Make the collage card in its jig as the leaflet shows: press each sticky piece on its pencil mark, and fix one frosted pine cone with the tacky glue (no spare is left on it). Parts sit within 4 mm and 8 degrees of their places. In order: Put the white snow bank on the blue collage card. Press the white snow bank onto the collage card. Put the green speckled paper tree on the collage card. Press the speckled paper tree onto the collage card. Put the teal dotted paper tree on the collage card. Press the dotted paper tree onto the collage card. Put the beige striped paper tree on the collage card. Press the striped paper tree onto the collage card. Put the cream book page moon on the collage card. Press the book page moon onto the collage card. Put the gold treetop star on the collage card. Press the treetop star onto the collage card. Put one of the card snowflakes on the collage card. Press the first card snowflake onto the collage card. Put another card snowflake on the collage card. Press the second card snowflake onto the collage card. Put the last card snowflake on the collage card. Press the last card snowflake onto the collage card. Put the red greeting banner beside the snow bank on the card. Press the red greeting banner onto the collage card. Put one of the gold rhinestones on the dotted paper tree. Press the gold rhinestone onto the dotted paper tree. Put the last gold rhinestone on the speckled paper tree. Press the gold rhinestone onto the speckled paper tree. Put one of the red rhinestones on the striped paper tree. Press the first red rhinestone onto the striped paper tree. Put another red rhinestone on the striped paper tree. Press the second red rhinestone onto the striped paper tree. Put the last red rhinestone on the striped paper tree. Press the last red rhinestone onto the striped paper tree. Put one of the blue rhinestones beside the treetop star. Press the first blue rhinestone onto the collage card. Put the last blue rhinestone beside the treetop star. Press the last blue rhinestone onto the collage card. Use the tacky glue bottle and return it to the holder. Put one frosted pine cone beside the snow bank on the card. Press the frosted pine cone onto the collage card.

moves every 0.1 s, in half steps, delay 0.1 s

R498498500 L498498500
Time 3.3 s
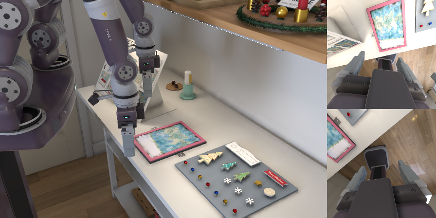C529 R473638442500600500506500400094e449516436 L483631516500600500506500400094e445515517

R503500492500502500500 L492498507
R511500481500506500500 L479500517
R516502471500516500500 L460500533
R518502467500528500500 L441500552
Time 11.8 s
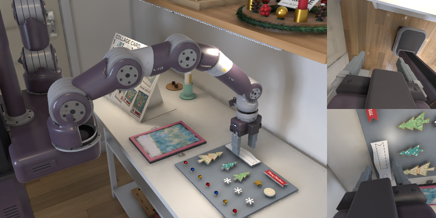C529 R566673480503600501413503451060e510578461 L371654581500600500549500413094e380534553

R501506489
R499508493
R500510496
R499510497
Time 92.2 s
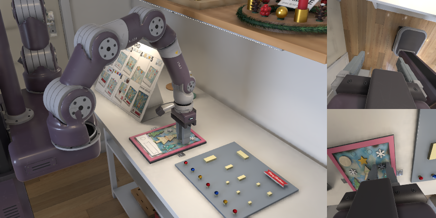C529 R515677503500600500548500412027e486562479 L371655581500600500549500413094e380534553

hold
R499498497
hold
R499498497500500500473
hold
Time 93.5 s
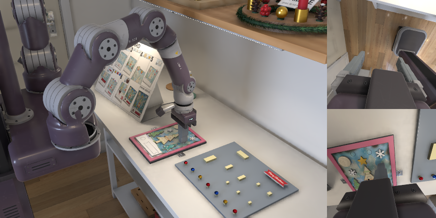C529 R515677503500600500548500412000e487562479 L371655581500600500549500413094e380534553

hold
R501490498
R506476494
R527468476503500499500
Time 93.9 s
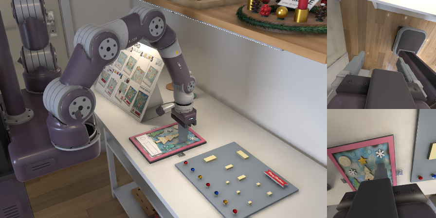C529 R516676503500600500548500412000e487562479 L371655581500600500549500413094e380534553

R550470457504500497540
R569480442502500497540
R579488437500500496540
R581496433500500496540
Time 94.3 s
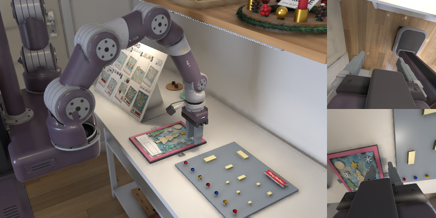C529 R527671494501600501548500412047e490559472 L371655581500600500549500413094e380534553

R582498431500500496540
R584498432501500494518
R582500431501500494500
R582500431501500494500
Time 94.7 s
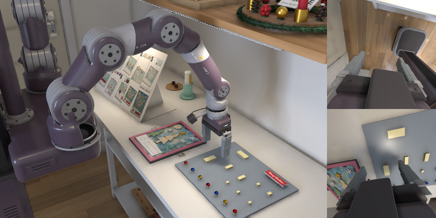C529 R544671479504600502549500413094e498562463 L371655581500600500549500413094e380534553

R582500431499500493500
R584498432
R581498433498500495500
R582500431499500493500
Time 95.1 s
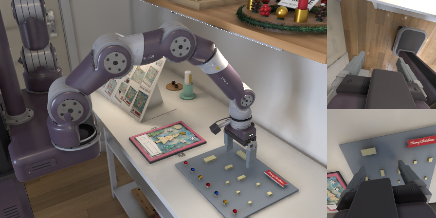C529 R561671465507600502549499413094e506567454 L371654581500600500549500413094e380534553

R581500433
R576500437498502495500
R568500444
R550502459497500496500
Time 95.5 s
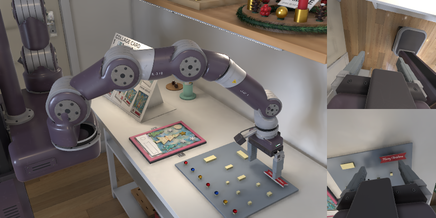C529 R577671451510600502548497412094e512577445 L371654581500600500549500413094e380534553

R531504474
R514504487
hold
hold
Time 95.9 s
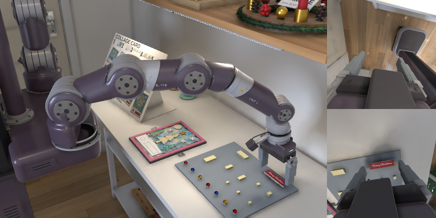C529 R583672446510599501548496412094e515585442 L371654581500600500549500413094e380534553

R500498500
hold
hold
R500508500
R501516498
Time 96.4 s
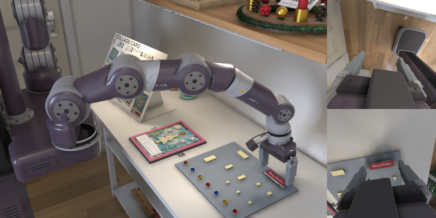C529 R584672446511599501548495412094e515585442 L371654581500600500549500413094e380534553

R501520498
R501516498
R500512500
R500506500
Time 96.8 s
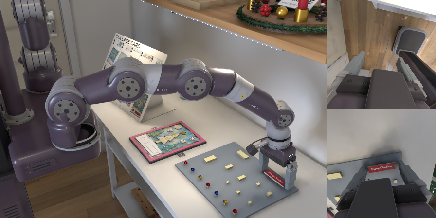C529 R584676446511599501548495412094e516589442 L371654581500600500549500413094e380534553

hold
hold
R498498499501500498460
R498498499501500498460
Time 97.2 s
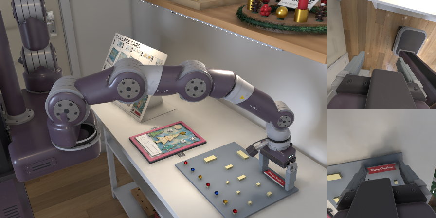C529 R584677446511599501548495412091e516590442 L371654581500600500549500413094e380534553

R499498497500500500460
R499498497500500500490
R498498499500500500490
R498498499500500500490
hold
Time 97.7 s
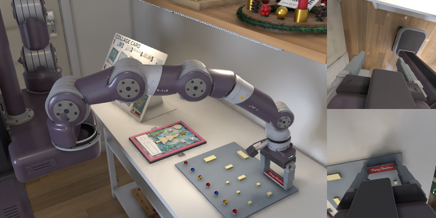C529 R584677446511599501548495412081e516589442 L371654581500600500549500413094e380534553

hold
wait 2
R495484502
R488470505
R460464519
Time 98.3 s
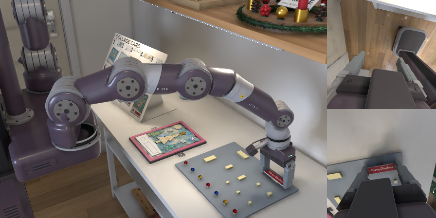C529 R584675446512599501548495412081e516588442 L371654581500600500549500413094e380534553

R427472532501500503500
R406482541500500504500
R397490545501500507500
R393496548
